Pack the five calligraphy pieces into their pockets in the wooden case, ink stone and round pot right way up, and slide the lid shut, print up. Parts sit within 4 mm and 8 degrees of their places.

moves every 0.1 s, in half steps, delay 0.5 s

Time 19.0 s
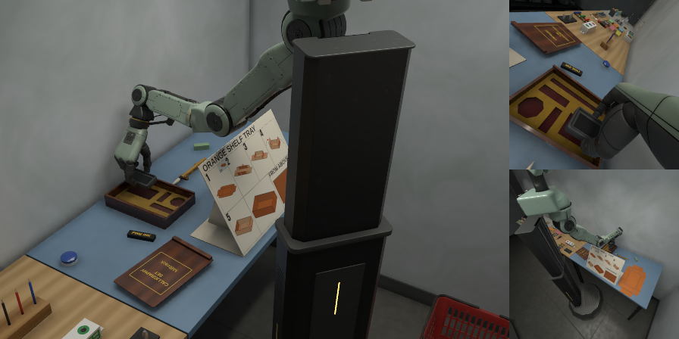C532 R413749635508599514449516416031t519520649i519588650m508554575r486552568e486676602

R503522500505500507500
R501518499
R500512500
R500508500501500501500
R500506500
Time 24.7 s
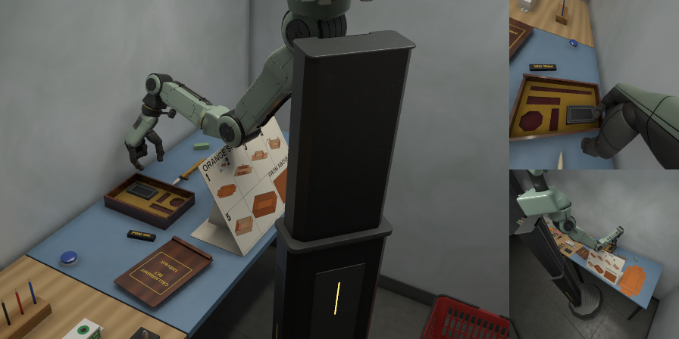C532 R421740645524597507411525462030t519522649i520590650m508552589r487549579e495683599

R517486526504554498500t500507499i500494499m500500498r500500498
R515490525504556498500t500501500i500499500m500500501r500500501
R515492525503556497500t500504499i500495499m500500499r500500499
R514492523503554497500t500498500i500501500m500500501r500500501
R512494522504554498500t500500501m500500501
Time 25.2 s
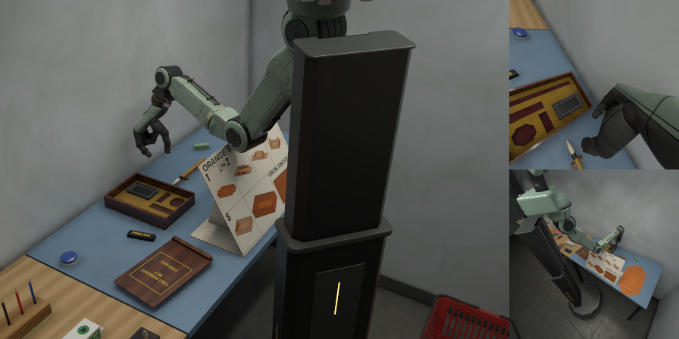C532 R427734653528596494406529517028t519523649i520589650m508552589r487549579e501686597

R514496521504554498500t500501500i500499500m500500501
R515498519503556497500t500500501i499501500
R515500519501556499500t500502500i500499500
R515502519500554500500t500507499i500494499m500500498r500500498
R514504518499554499500t500501500i500499501m499500500r500500501
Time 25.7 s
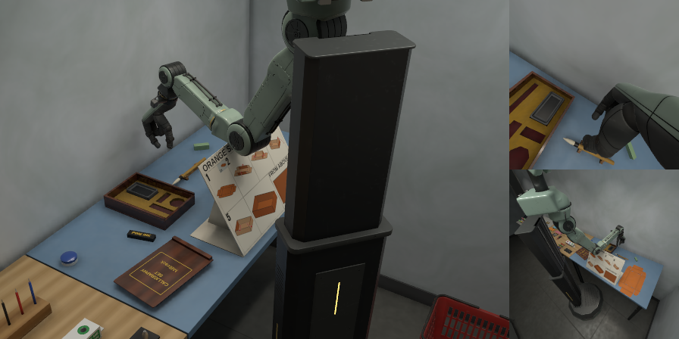C532 R431732659524596483425529559022t520527648i520585649m508552589r487549579e502688596

R515504516499556499500t500504499i500498500r500499500
R516506515499556499500t501508499i501494499m500500498r500500498
R516508515497556500500t500499500i500498500m500501501r500500501
R515510513497554503500t500501500i500498500m500501500r500500501
R516512512497554503500t499496501i499503501m500500502
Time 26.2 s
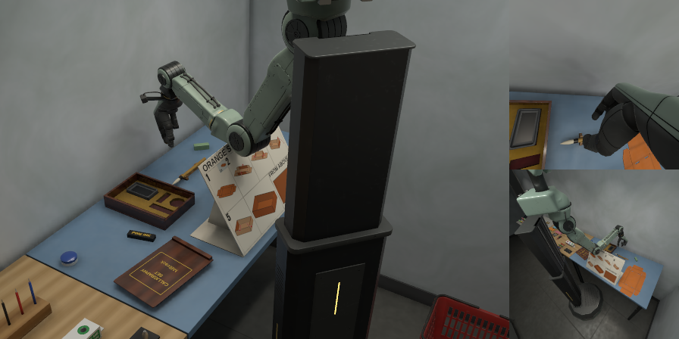C532 R435732664513596473466529589017t520531648i520583649m508552588r487549578e502688595

R518512510496556502500t500500501i499500500m500500501
R515512511496556502500t500504499i500496499m500500499r500500498
R515514508497554503500t500501500i500499500m500500501r500501500
R516516506497554503500m500500501r500500501
R516516506496556502500t500499500m500500501r500500501
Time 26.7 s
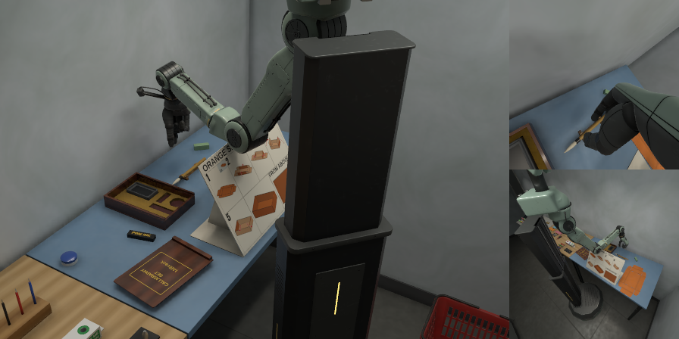C532 R438734668494595468520532592015t520533648i520581650m508553589r487548580e500686598

R514516505497556503500t500505499i500495499m500500498r500500499
R516518503497556503500t500500501i500498500m500501500r500500499
R514518502499554501500t500504499i500496499m500501500
R514518502497554500500t500497501i500501501m500500502r500500501
R514520502499556501500m500500501
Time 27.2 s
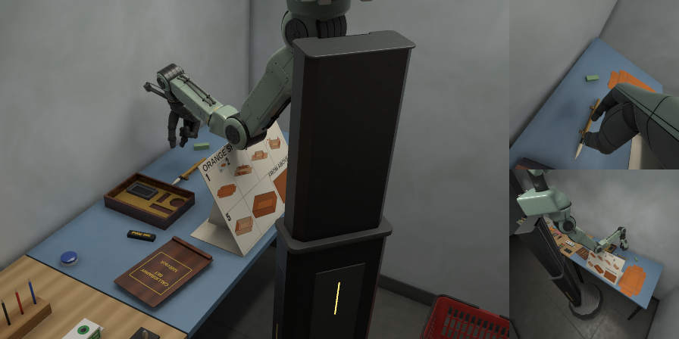C532 R442738670477593472559536572014t520534648i520581650m508552589r487549580e500685600

R514520499499556501500
R514520496497556500500
R513518498499556499500
R513520498499554499500
R513520498499554499500
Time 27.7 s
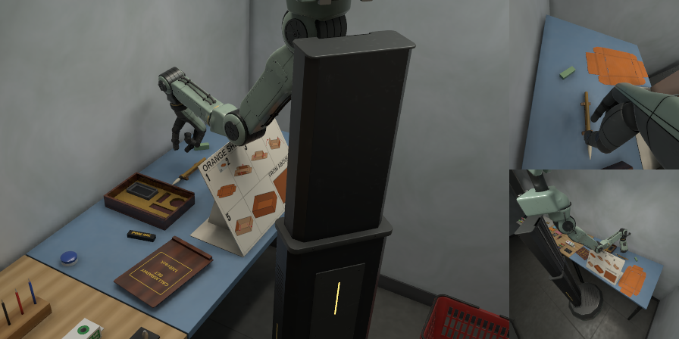C532 R445743671463592486587539531011t520536648i520579650m508552589r487548579e499683602

R513518498497554497500i500499500
R513520498497550497500
R510522498496542496500t500501500
R504526498495528493500
R500530503495516490500
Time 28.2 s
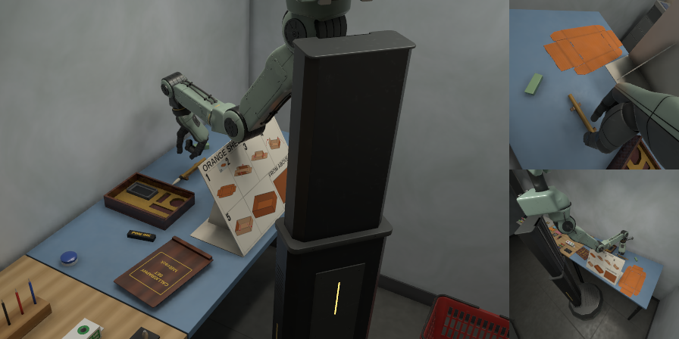C532 R449748671461592506590539482013t520534649i521579650m508553590r487549580e499682604

R500528500495506490500
R499516501495502493500
R500508500
hold
hold
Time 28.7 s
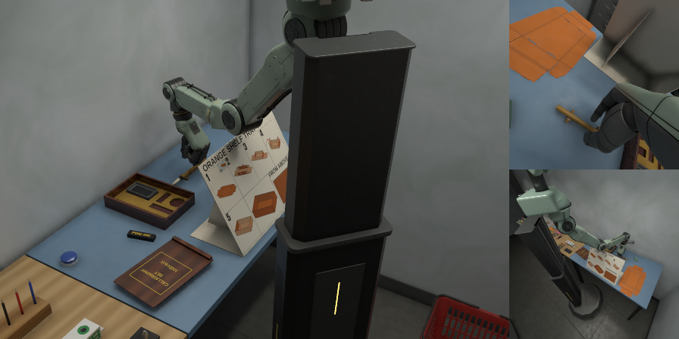C532 R451756672471594516579533447012t520534649i521579650m508553590r487549580e495677610

hold
hold
R501508499500498497500t500502500i500497500
R504516498t500504499i500495499m500500499r500500499
R504518498499500499500t500502500i500498500m499500500r500499500
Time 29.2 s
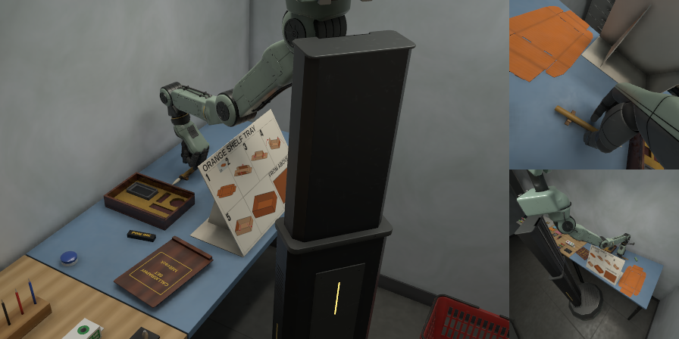C532 R451759672474596514579529446012t520534649i521579650m508553590r487549580e493674613

R503518500m500500501r500499500
R501514499m500500501r500500501
R500510500
hold
R500502500
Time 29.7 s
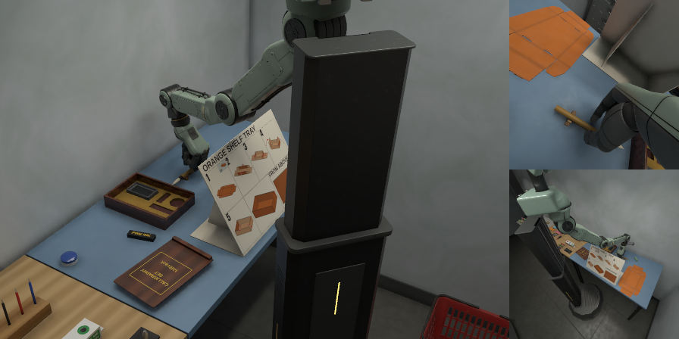C532 R452761671476596514580528447008t520537649i521575650m508553589r487549579e492673613

Rt500503500i500497500
Rt500506500i501494500
hold
Rt500505500i501494500
Ri501494500
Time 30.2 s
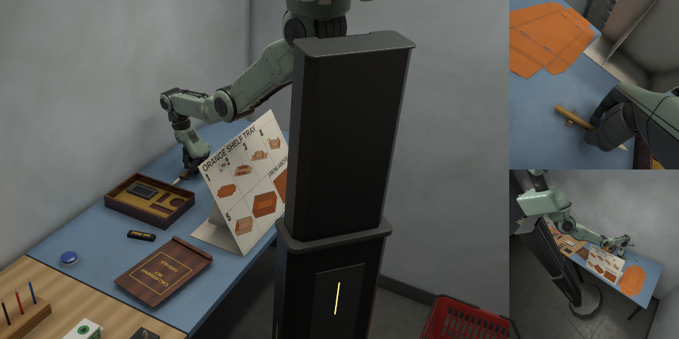C532 R452764671476596513580528446008t520537649i521576650m508552590r487548580e491672615

Rt500503499i500496499m500500499r500500499
Rt501507497i501494497m500499496r500500496
hold
Rt500510498i501492498m500500496r500500496
Rt500509498m500500496r500500497
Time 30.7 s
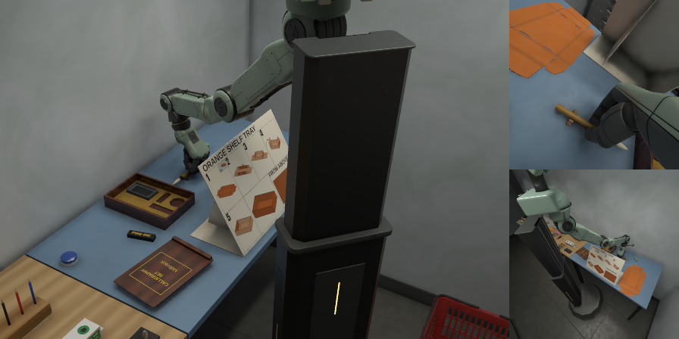C532 R452764671476596513580528446000t520542649i522570651m508552590r487548580e491672615

Rm500500496r500500497
Rt501508498m500500496r500500497
Rm500500496r500501497
R500496500
R500482500501500501500m500501497r500501498
